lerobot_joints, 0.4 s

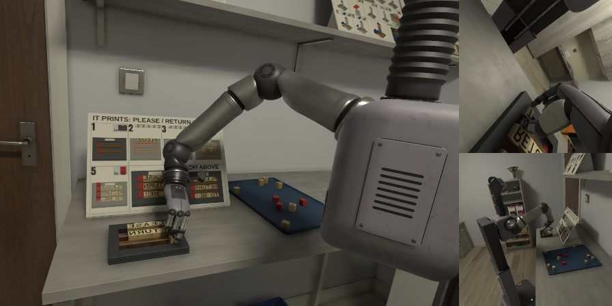R joints 114 14 28 85 1 -57 -140, 444 -20 32, 9 15 -98, -80 60 2, 17, tips 12 19 104, 13 58 105, 6 38 52, -8 37 46. Torso joints 822. Base. Camera 74 439 379, 46 -86 -23, -86 -49 10
{"j1.pos": 114.2, "j2.pos": 13.7, "j3.pos": 27.9, "j4.pos": 84.9, "j5.pos": 1.1, "j6.pos": -56.9, "j7.pos": -140.3, "grip.pos": 21, "thumb_x.pos": 12.3, "thumb_y.pos": 18.6, "thumb_z.pos": 103.9, "index_x.pos": 12.8, "index_y.pos": 58.4, "index_z.pos": 105.0, "middle_x.pos": 5.7, "middle_y.pos": 38.1, "middle_z.pos": 52.4, "ring_x.pos": -8.4, "ring_y.pos": 36.5, "ring_z.pos": 46.3, "t1.pos": 821.7, "forward.pos": 0.0, "left.pos": 0.0, "turn_left.pos": 0.0}

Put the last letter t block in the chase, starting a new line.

{"j1.pos": 122.4, "j2.pos": 18.1, "j3.pos": 24.3, "j4.pos": 95.0, "j5.pos": 0.9, "j6.pos": -55.3, "j7.pos": -136.1, "grip.pos": 24, "thumb_x.pos": 12.4, "thumb_y.pos": 17.2, "thumb_z.pos": 104.5, "index_x.pos": 12.9, "index_y.pos": 59.1, "index_z.pos": 105.1, "middle_x.pos": 5.7, "middle_y.pos": 37.7, "middle_z.pos": 54.4, "ring_x.pos": -8.3, "ring_y.pos": 36.1, "ring_z.pos": 48.3, "t1.pos": 821.7, "forward.pos": 0.0, "left.pos": 0.0, "turn_left.pos": 0.0}
